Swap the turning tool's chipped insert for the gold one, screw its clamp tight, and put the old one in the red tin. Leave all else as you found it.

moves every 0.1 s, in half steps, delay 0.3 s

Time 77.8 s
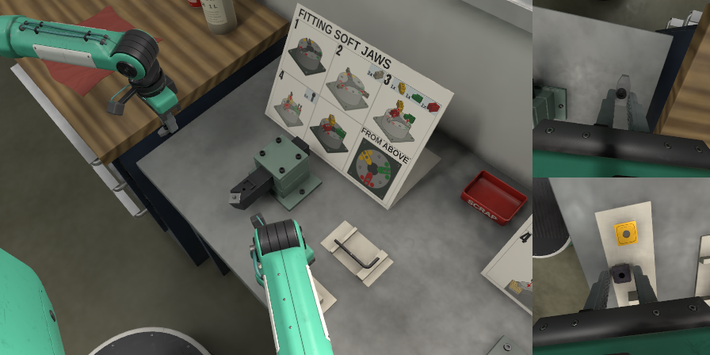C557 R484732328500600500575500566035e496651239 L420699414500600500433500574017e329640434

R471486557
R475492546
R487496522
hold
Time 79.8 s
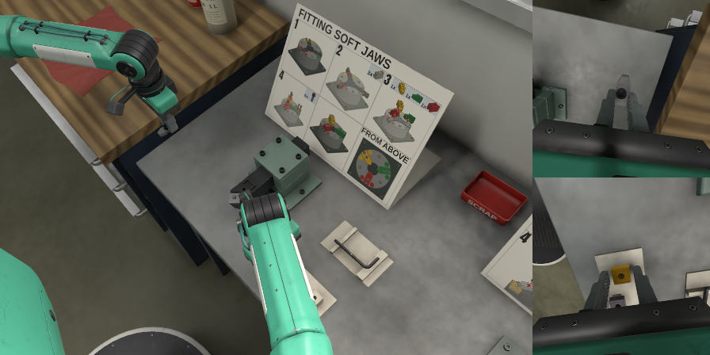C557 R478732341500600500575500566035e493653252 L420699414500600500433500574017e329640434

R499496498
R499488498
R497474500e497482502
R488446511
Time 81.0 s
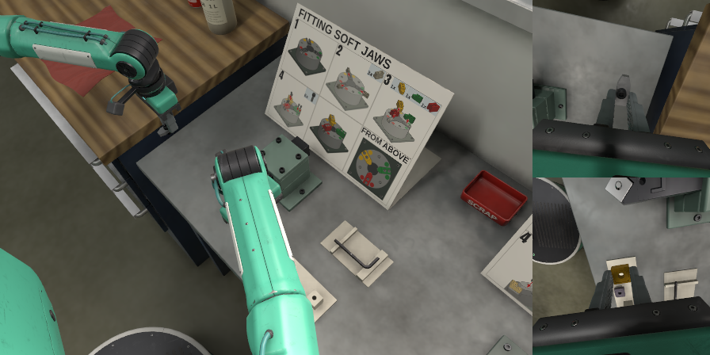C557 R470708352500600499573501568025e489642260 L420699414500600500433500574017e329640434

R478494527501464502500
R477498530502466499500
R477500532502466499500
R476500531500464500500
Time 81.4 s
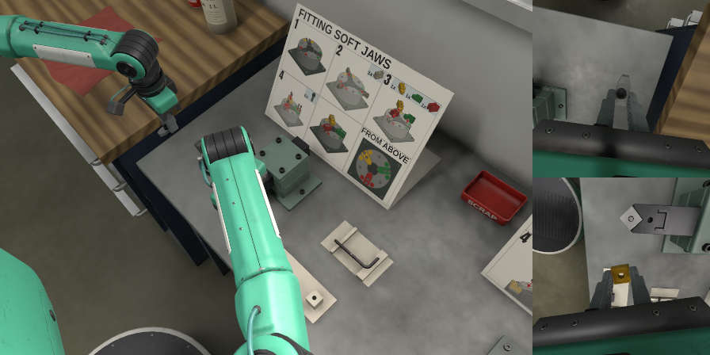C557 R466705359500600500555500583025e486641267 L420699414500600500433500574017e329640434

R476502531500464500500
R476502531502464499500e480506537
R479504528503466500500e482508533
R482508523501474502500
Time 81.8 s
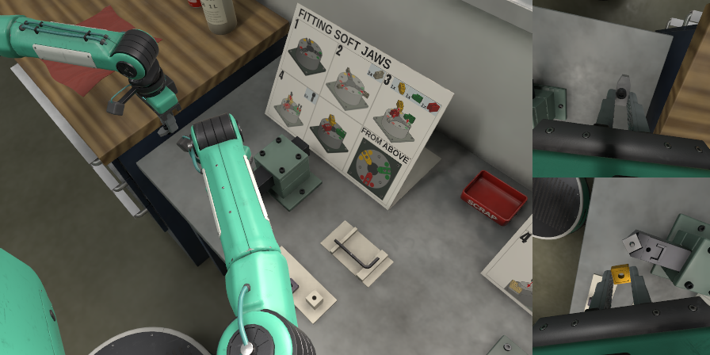C557 R461706366500600500531500595025e482643275 L420699414500600500433500574017e329640434

R485514516500482500500
R493508508502490499500
hold
R499496496500500500500
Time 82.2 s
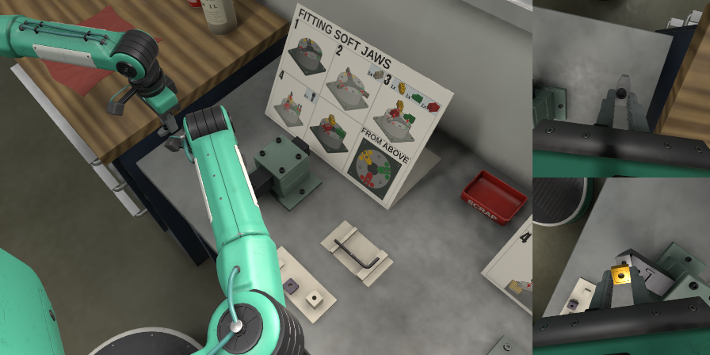C557 R456708372500600500509500600025e479645282 L420699414500600500433500574017e329639434

hold
R499498498
R499500498
R499508498
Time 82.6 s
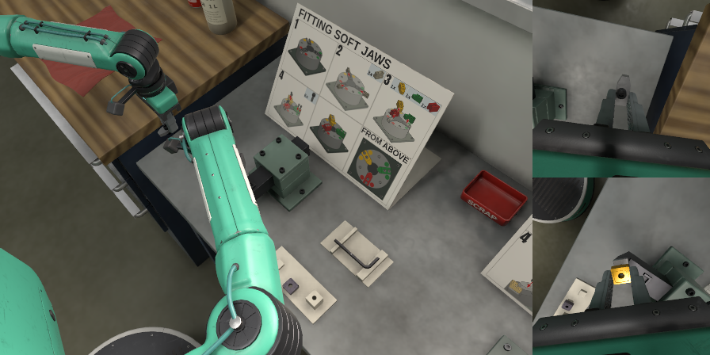C557 R456708373500600500506500600025e478646283 L420699414500600500433500574017e329639434

R499516496500498500500
R499516496
R500510497
R499506498
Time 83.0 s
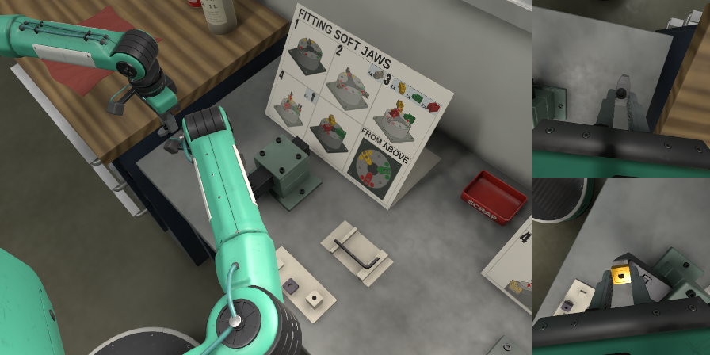C557 R456709373500600500506500600025e478646283 L420699414500600500433500574017e329639434

R499506498
R498504497
R498502497
R498502497
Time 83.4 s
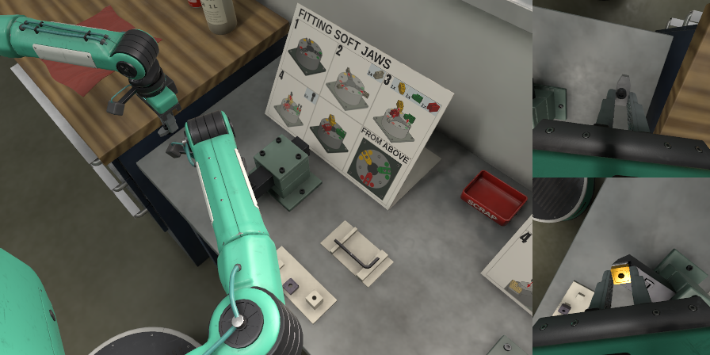C557 R456713373500600500505500600025e478648283 L420699414500600500433500574017e329639434

R499502498
hold
R498500497500500500510
hold
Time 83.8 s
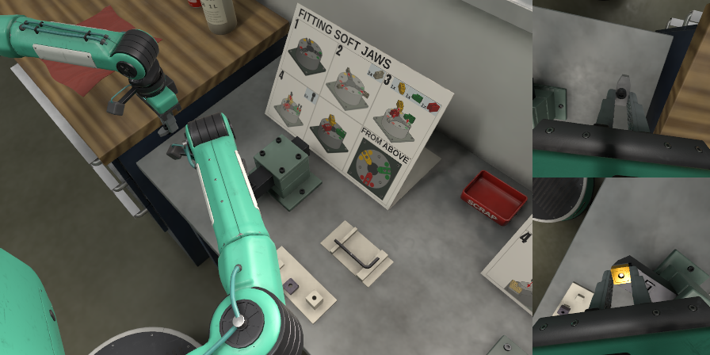C557 R456714373500600500505500600025e478649283 L420699414500600500433500574017e329639434

R500498497
hold
hold
hold
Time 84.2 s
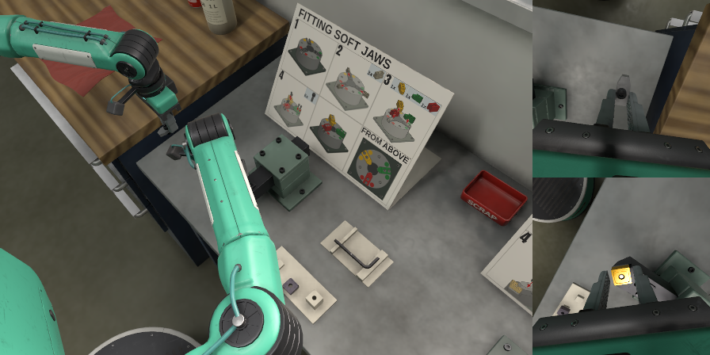C557 R456714373500600500505500600035e478649284 L420699414500600500433500574017e329639434

hold
R505474494500502500493
R516456488500506500500
R545468473500516500500
R575496456500526500500 L506498491
R593508447500532500500 L536502468
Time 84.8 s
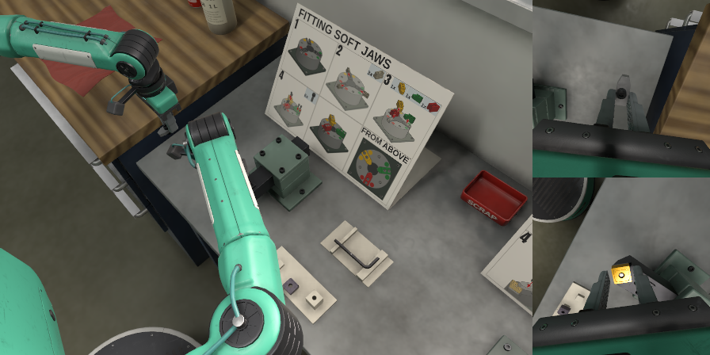C557 R456714373500600500505500600035e478648283 L420699414500600500433500574017e329639434

R596510448500534500500 L566504445e584462492
R594512449500534500500 L579506433e602458486
R593512447500534500500 L581506431e604466482
R591510449500534500500 L581506431e604476479
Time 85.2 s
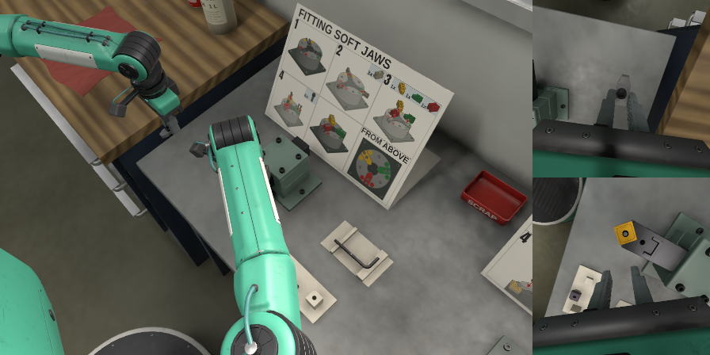C557 R471709366500600500523500597028e484647274 L423699412500600500433500574017e333638434

R591508449500534500500 L581506431e605482473
R593510447500534500500 L581506431e603486467
R594510449500534497500 L579506433e598490464
R587512452500532497500 L571510439e589498465
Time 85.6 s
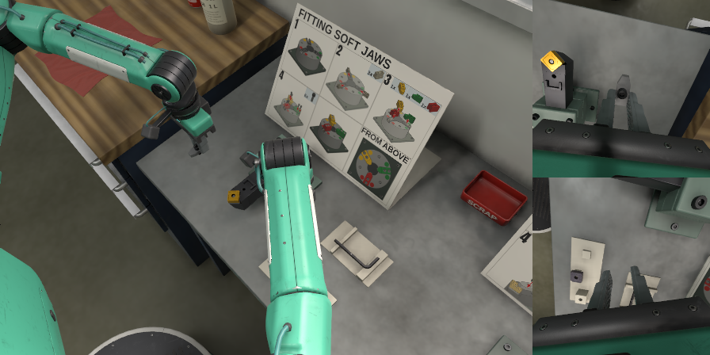C557 R491712355500600500547500588028e490648262 L441701398499600500433499574017e356630430

R576518458500530500500 L557516449e573504470
R556546468500522500500 L533524470e547510482
R536566478 L512530489e522516496
R514548489499502498500 L499524498499500498500e508514501
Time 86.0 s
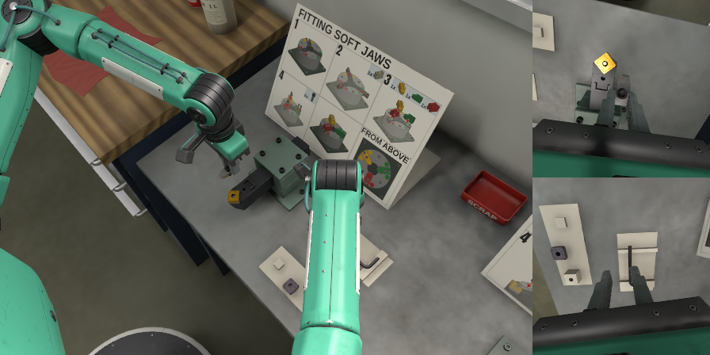C557 R509715346500600500566500575028e493650253 L456703385499600500433500574017e376627423

L496514501
L497506500
L498504497
L499504498
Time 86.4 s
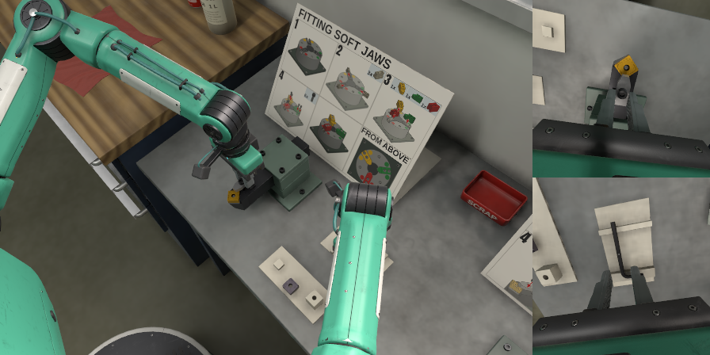C557 R521725339499600500575501566028e494656251 L463708380500600500433500574017e382629421

L499502498
L499502498
R499498498 L499502496
L499504496
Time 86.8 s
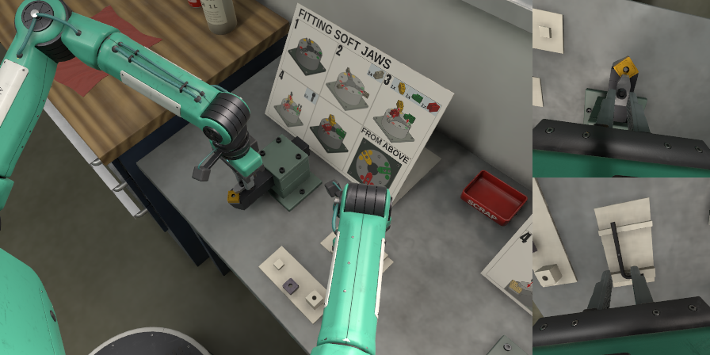C557 R521726339500600500575500566028e494656251 L463711380500600499433500574017e383630421

L499506496
hold
L498508497
hold
L498510497498500501510
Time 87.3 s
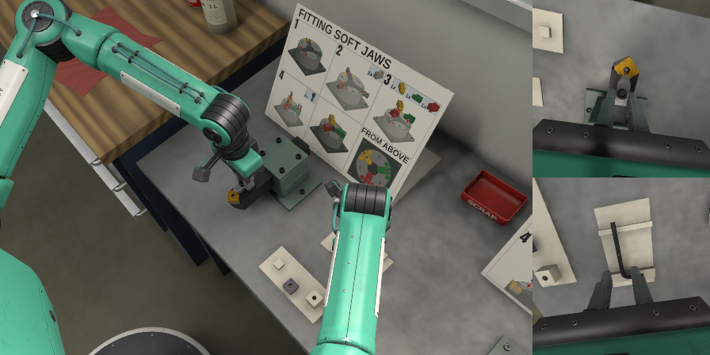C557 R521726340500600500575500566028e494656252 L463711380501600500433500574017e383630421

hold
hold
hold
hold
hold
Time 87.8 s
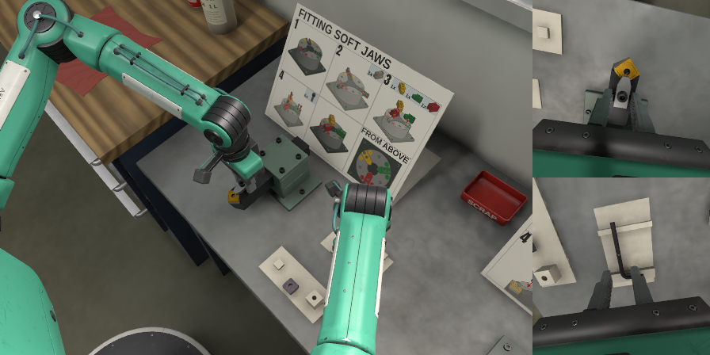C557 R521726340500600500575500566028e494657252 L463712380500600499433500574027e383631421

hold
hold
L498496497506500495500
L496496495510500490500
L492494493510500487500
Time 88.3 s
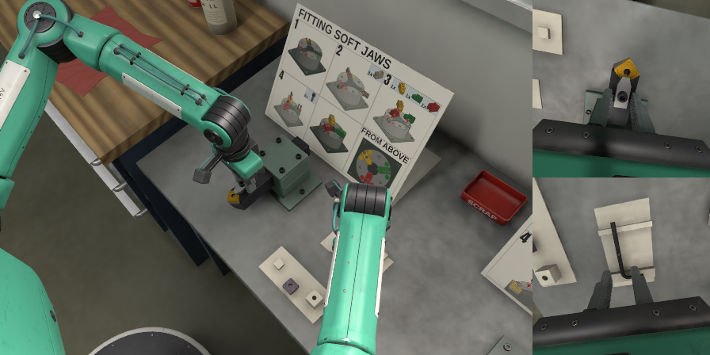C557 R521726340500600500575500566028e494656251 L463712380500600499433501574027e383631421

L494494495510500487500
hold
hold
hold
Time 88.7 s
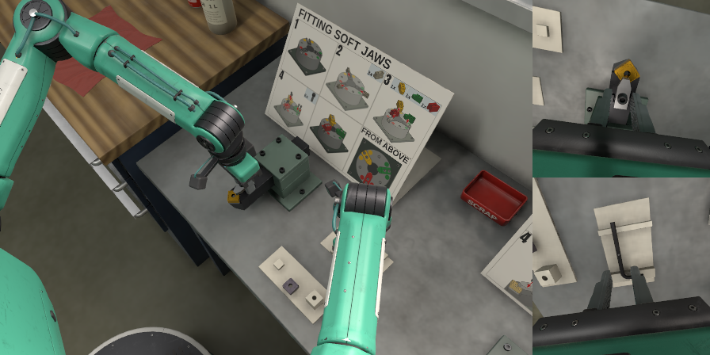C557 R521726340500600500575500566028e494656251 L462712379506600505433500574027e382629421

L499498498500500500473
L496498498
hold
L499498498
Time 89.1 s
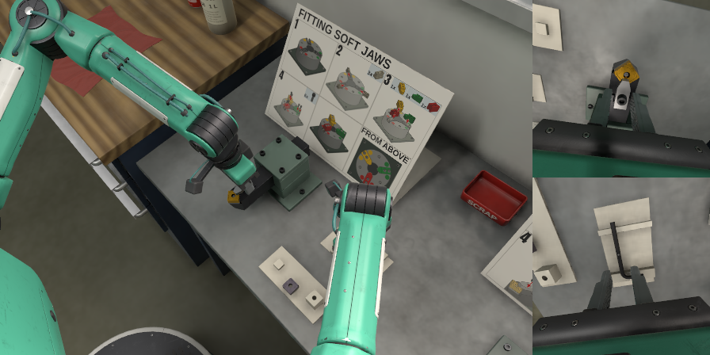C557 R521726340500600500575500566028e494656252 L462711379509599507433501574027e381628421

hold
hold
L498498497502498499500
hold
L496500498498500504500
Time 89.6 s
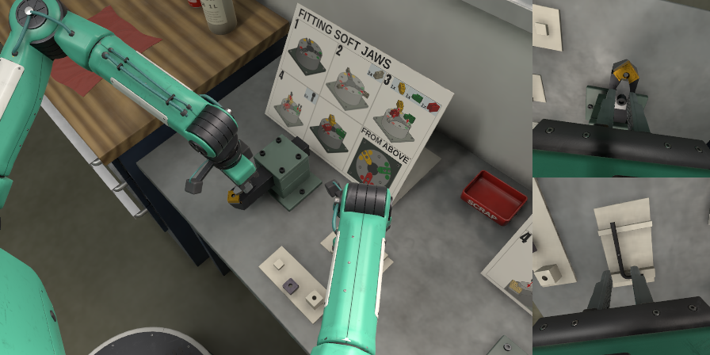C557 R521726340500600500575500566028e494656252 L462711379509599507433501574017e381628421

L498502497493502508500
L498502497490502510500
L498502497490500513500e513510498
L499502498493500510500
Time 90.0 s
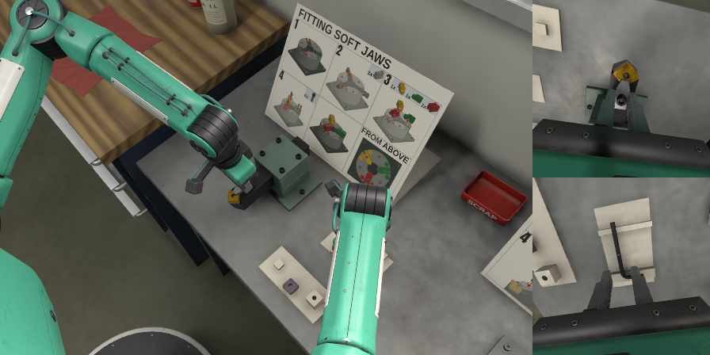C557 R521726340500600500575500566028e494656252 L462712379508599507433500574017e381628421

hold
hold
hold
L499500498500500500510
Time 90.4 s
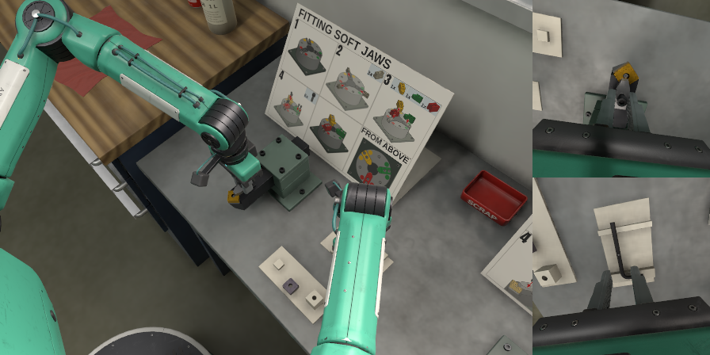C557 R521726340500600500575500566028e494656251 L462712379500600500433500574017e383630421

hold
hold
hold
hold
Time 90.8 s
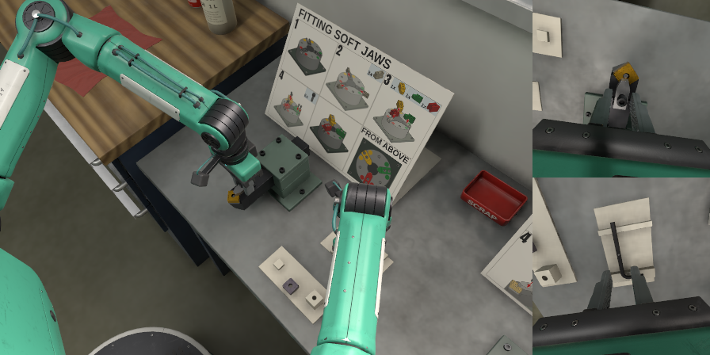C557 R521726340500600500575500566028e494656251 L462712379500600500433500574027e383630421

hold
L498490497
L495484496
L495480496
R499502498 L496482495500492500494
R499516498 L498488497500458500500
R497532500 L499496498500420500500e506484491
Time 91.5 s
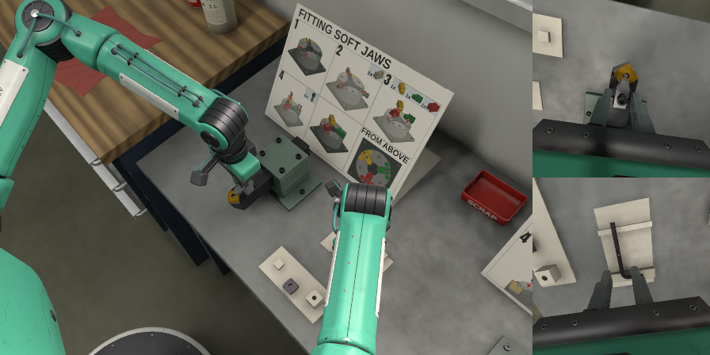C557 R521726340500600500575500566028e494656252 L461711378500600500433500574027e383629421

R496536498 L499498498500400500500
R498530497 L499498498500398500500e508476484
R498520497 L497498500501398502500
R499510498 L499496498501398502500
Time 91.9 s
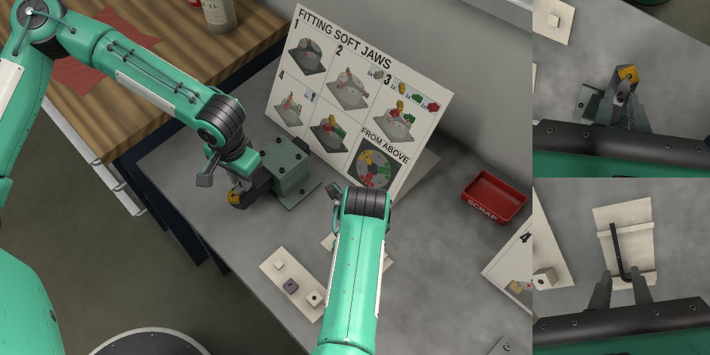C557 R521730340500600499575501566028e494658252 L461709378500600500414500551021e382627420

L499498498500398500500e508478484
L499498498502404499500
L499498498502440499500
L498498497500478500500
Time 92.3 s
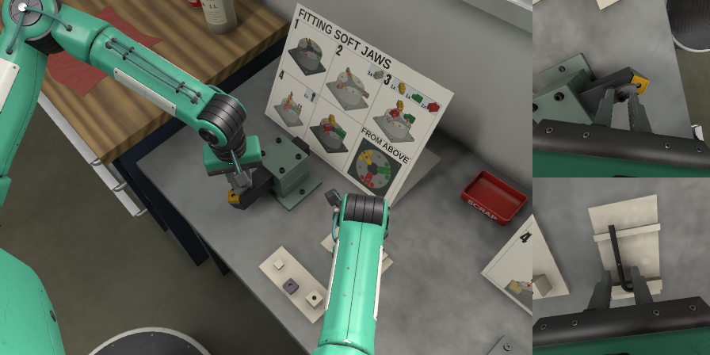C557 R520735339500600499575500566028e494661252 L461709378500600500401500486021e383622417

hold
R499498498502500499472 L499498498500500500479
L499498498
hold
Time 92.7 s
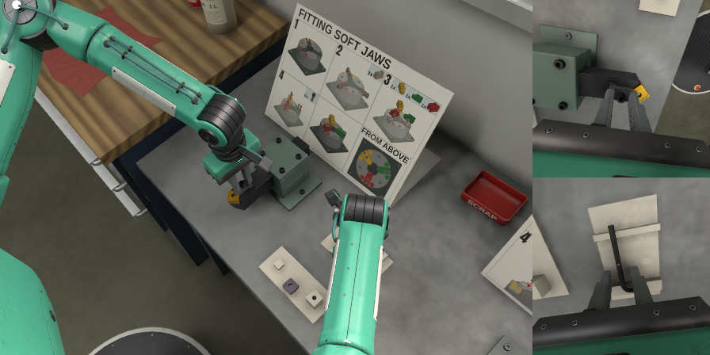C557 R520735340500600500575500566028e494661252 L461709378500600500424500435021e383618415

hold
R497492500 L499498498500508500500
R496468501500502500500 L499498498500546500500
R493446500500504503500 L499498498500586500500e501522512
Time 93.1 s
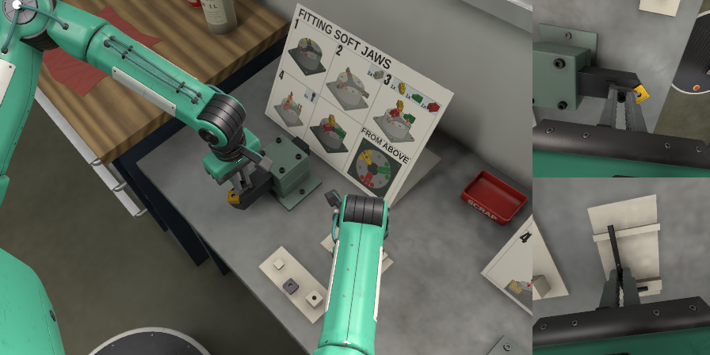C557 R521735340500600500575500566006e494661252 L461709378500600500424500435012e383618415

R489448498500514510500 L499498498499604498500
R484462499502526516500 L499498498499606498500e501530514
R480470503502532519500 L499498498499608498500
R478472504500532520500 L499498498500608500500e502528513
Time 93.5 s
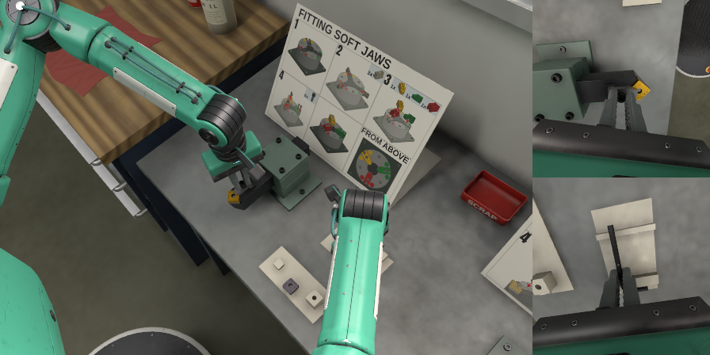C557 R520729340500600500576500565006e494658252 L461709378500600500407500464012e383620416

R478472504500532520500 L499498498500606500500
R477470502502532519500 L499498498499608498500e503524510
R477472502502532519500 L499498498499608498500
R478470504502532519500 L499498498500608500500e503524508
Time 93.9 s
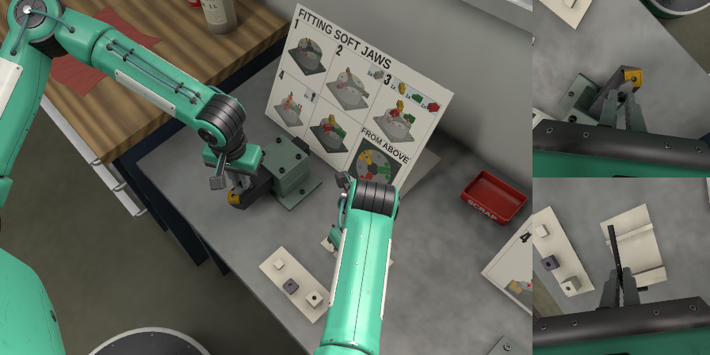C557 R516722341487599502587511548006e494657251 L461709378500600500409500542012e382626420

R478472504500532520500e500496500 L499498498500608500500
R478470504500532520500e500496497 L499498498500608500500
R479470506502534519500 L499498498499606498500
R478470504502534519500 L499498498499606498500e502522506
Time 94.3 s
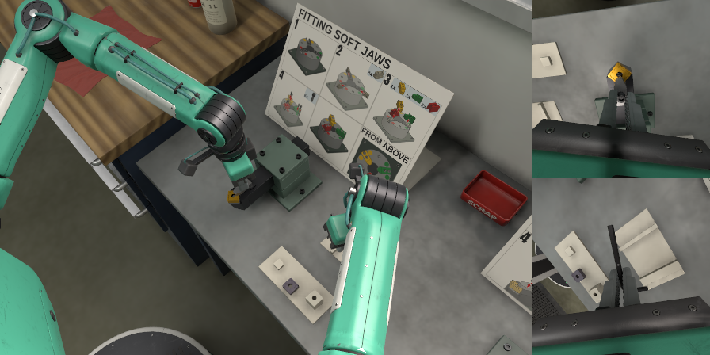C557 R512716342474596508594523526006e494657250 L461709378500600500468500595012e382631422

R478470504502532519500 L499498498500608500500
R481470504502532519500 L499498498500608500500e505518504
R479470506502532519500 L499498498499608498500
R479468506502532519500 L499498498499608498500e505518504
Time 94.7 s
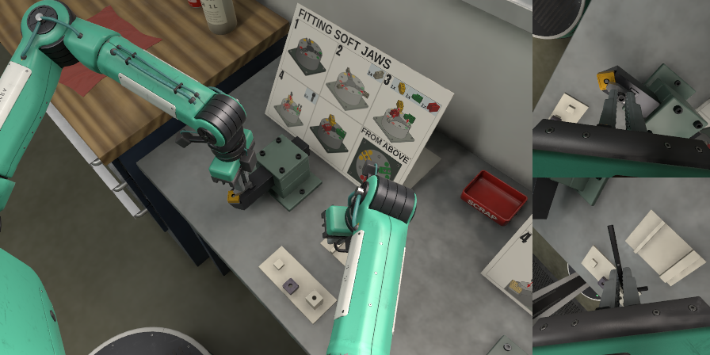C557 R507710343463592516593537502006e495656246 L461709378500600500546500589012e382635424

R480470507502532519500 L499498498499608498500
R479470506502532519500 L499498498500608500500e504514502
R481470504502532519500 L499498498500608500500
R482468506502532519500 L499498498500606497500e504514502
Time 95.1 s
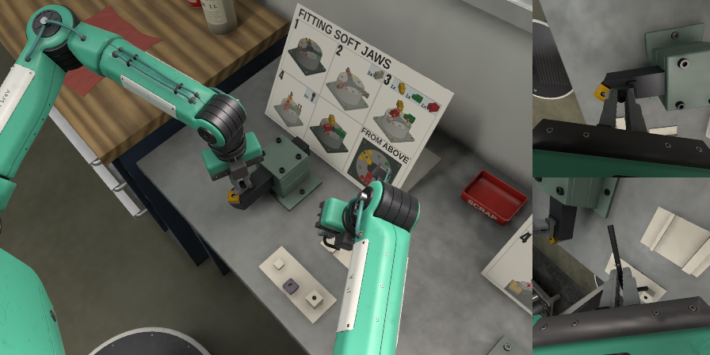C557 R503704345456586527585549480006e496655242 L461709378500600499596500528012e382639425

R482468506502532519500 L499498498499606498500
R482470506502532519500 L499498498499608498500e504516502
R484470505502532519500 L499498498499608498500
R484470505502530519500 L499498498499608498500e501510502
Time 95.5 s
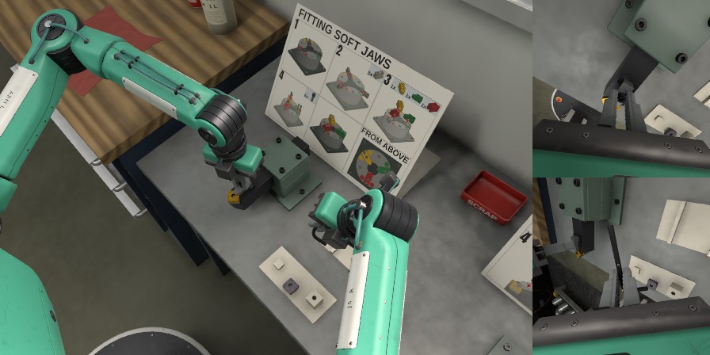C557 R499698346453579539570561462006e496655236 L461709378500600500587500450012e382642426

R490480503501518512500 L499498498499608498500
R494494499501506504500 L499498498500600500510
L499498498500562500509
L499498498499522498500
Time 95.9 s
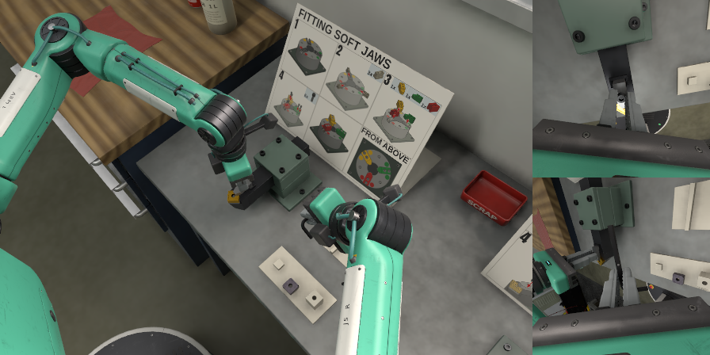C557 R496691348453572551550570448006e497654230 L461709378500600500524500403012e382645426

hold
L498498497500500500500
hold
L499500498
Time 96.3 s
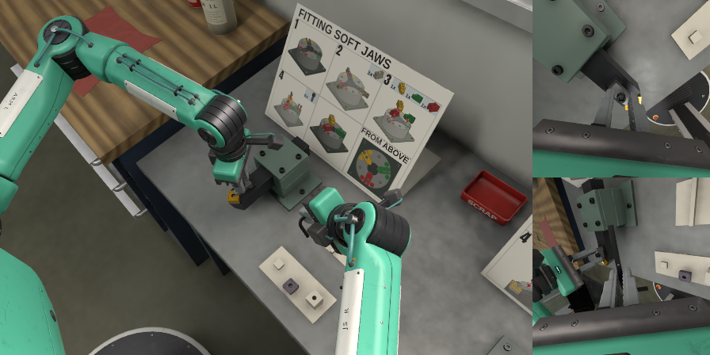C557 R495691348453571553547571447006e497654229 L461709378500600500476500403021e382647427

hold
hold
hold
hold
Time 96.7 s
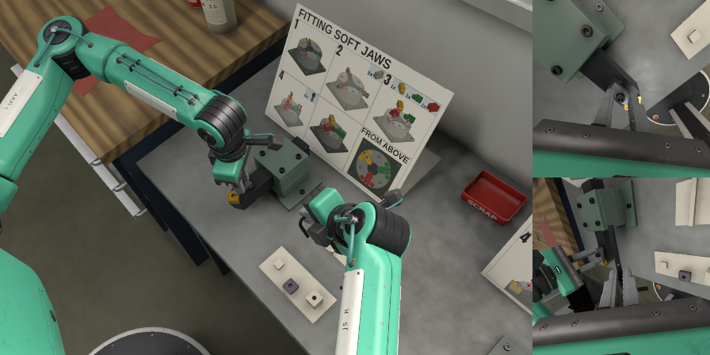C557 R495691348453571553547571447006e497654229 L461709378500600500476500403021e382647427

L497498500
Le503496498
hold
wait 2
L499498498500456500500
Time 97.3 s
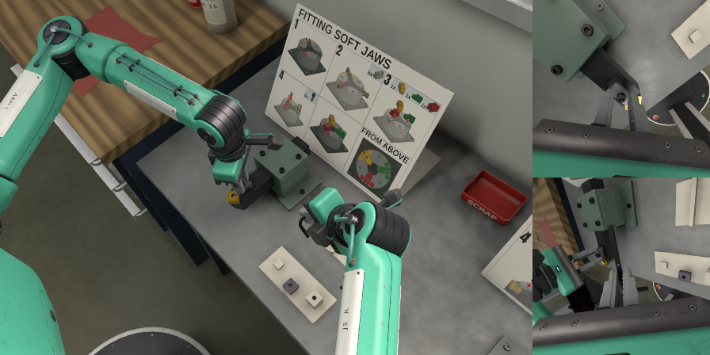C557 R495691348453571553547571447006e497654229 L461709378500600500476500403021e382647427

L497498500500412500500e505494496
L497498500500394500500
L499498498501394502500e504486495
L499498498501394502500
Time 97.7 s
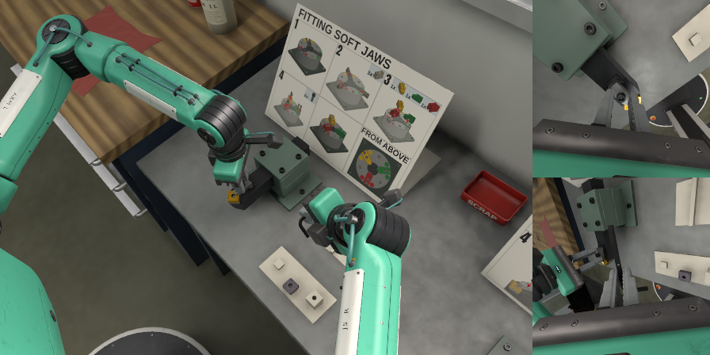C557 R495691348453571553547571447006e497654229 L461709378500600500489500401021e382646427

L499496498502394499500
L498498497502392499500e502488496
L497498500500392500500
L499498498501394502500e504484495
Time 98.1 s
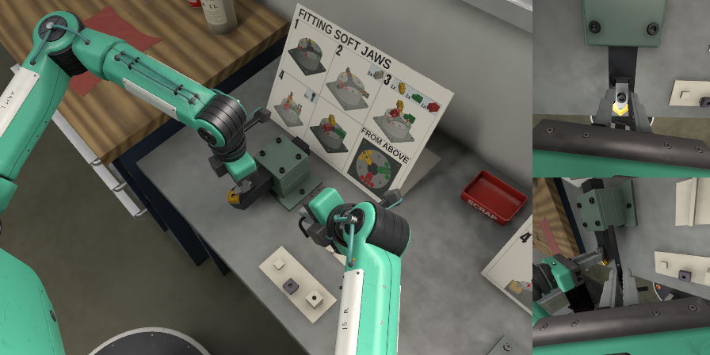C557 R495691348453571553547571447006e497654229 L461709378499600500555500416021e382643426

L499498498501394502500
R499498498 L499498498500394500500e505486494
L499498498500394500500
L499498498500394500500e505488494
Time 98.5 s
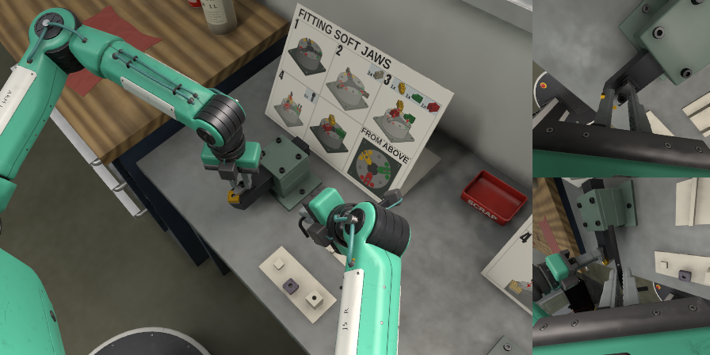C557 R495691348453571553547571447006e497654229 L461709378500600500600500491021e381640425

L497500500500392500500
L497498500500392500500e504484492
L499496498501394502500
L499496498501394502500e504482492
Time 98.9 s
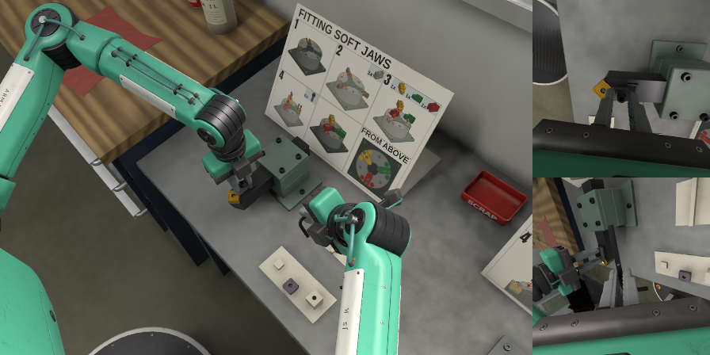C557 R495691348453571553547571447006e497654229 L461709378500600500576500565021e382637424

L499498498500394500500
L499498498500394500500e504484492
L497498500500394500500
L497498500500394500500e504480489
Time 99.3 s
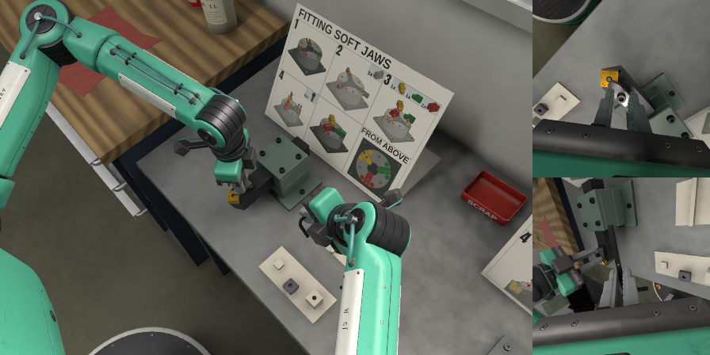C557 R495691348453571553547571447006e497654229 L461709378500600500506500600021e382633423

L498500497500394500500
L499496498501392502500
L499498498500392500500e508480487
L499498498502394499500
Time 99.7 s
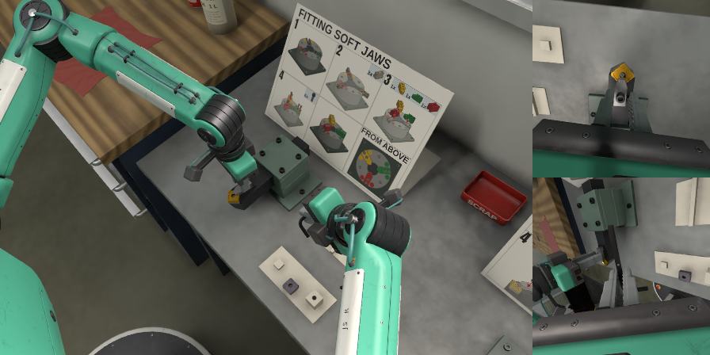C557 R495691348453571553547571447006e497654229 L461709378500600500433500574021e382629421

L497498500501394502500e508476484
L497498500500394500500
L499498498502402499500e507476482
L499498498500438500500
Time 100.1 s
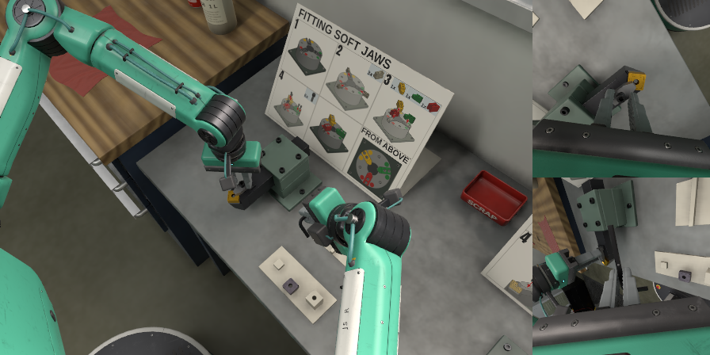C557 R495691348453571553547571447006e497654229 L461709378500600500400500503021e382624419

L499496498500478500500
L497498500500496500500
L497498500500500500479
hold
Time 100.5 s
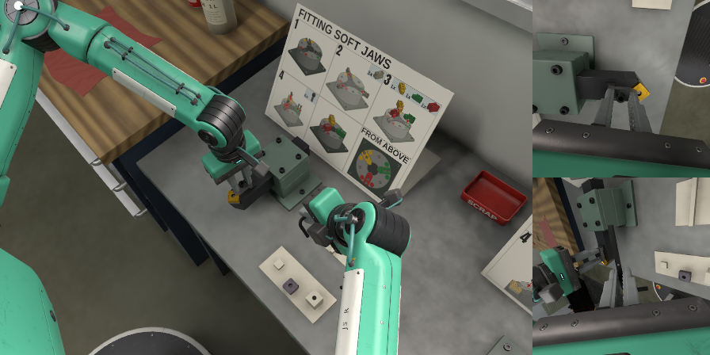C557 R495691348453571553547571447006e497654229 L461709378500600500419500441021e383619415

hold
hold
L499498498500508500500
L498498497500546500500
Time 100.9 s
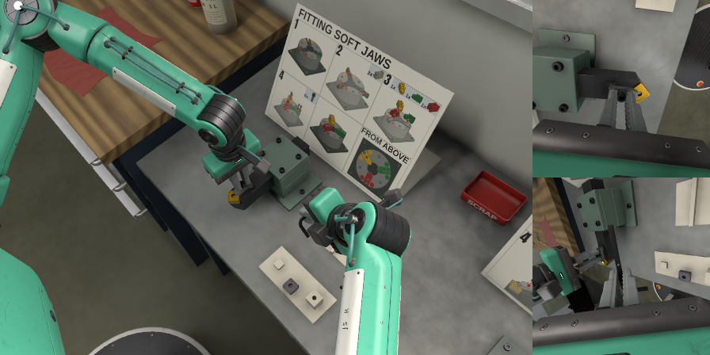C557 R495691348453571553547571447006e497654229 L461709378500600500420500440012e383619415

L498498497499586498500e502524513
L498498497499604498500
L498498497500608500500
L498498497500608500500e504530512
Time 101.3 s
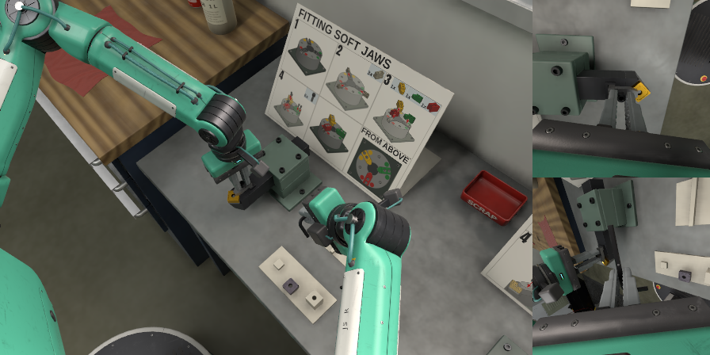C557 R495691348453571553547571447006e497654229 L461709378500600500416500445012e383621416

L498498497498608501500
L498498497498608501500e503526510
L496498498499608498500
L496498498499608498500e502522509
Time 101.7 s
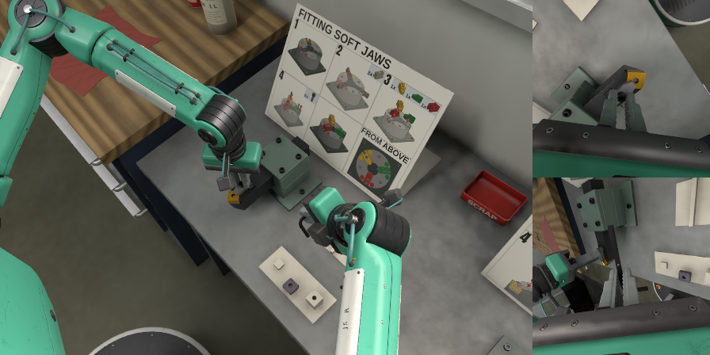C557 R495691348453571553547571447006e497654229 L461709378500600501402500518012e382626420

L496498498498606501500
L496498498500606500500
L496498498500608500500e502520506
L496498498500608500500
